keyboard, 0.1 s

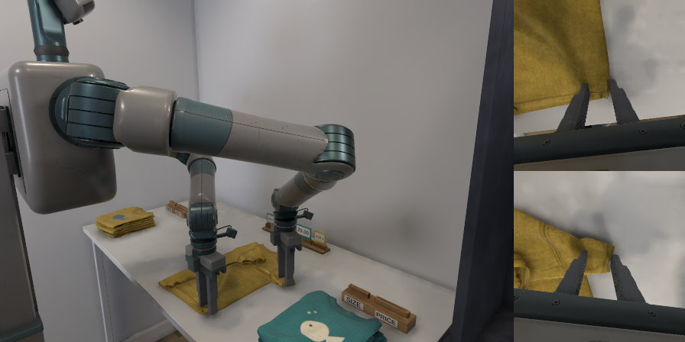R 79 561 939, 0 100 0, 33 0 -94, 42. L -147 563 808, 0 100 1, 67 0 -75, 36. Base. Camera 582, 0 22 98, 100 2 0

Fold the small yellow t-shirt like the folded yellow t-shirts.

R> f1 L> f1
